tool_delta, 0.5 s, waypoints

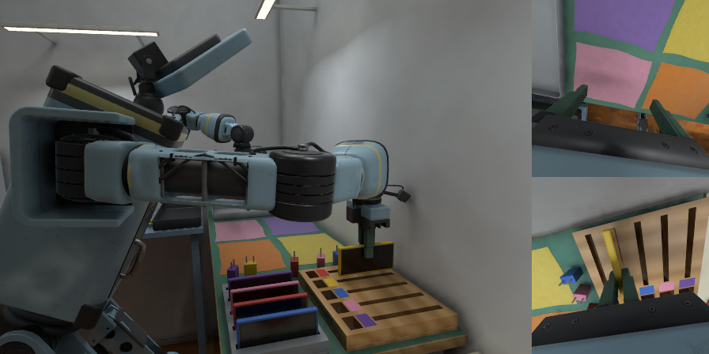R 231 279 673, 0 100 1, 21 0 -98, 10. L -91 193 1152, 0 100 0, 20 0 -98, 110. Base. Camera 1176, 0 13 99, 100 3 0

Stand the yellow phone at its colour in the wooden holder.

R497499512500500499497 L500500500 B500500500
